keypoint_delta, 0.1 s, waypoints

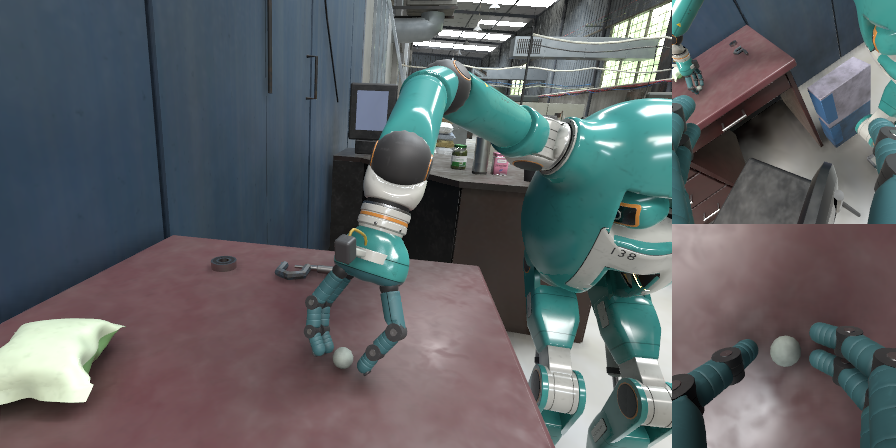R 21 274 414, -25 92 -29, -86 -7 51, 39, tips 0 -29 146, 12 27 147, -12 28 147. L 723 56 510, -81 39 43, 58 42 70, 126, tips 0 75 145, 12 -74 147, -12 -74 147. Camera 297, 1 28 96, 100 -4 0

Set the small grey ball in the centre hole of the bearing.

R501505501495499502503500498t500500500i500500500m500499499 L500500500
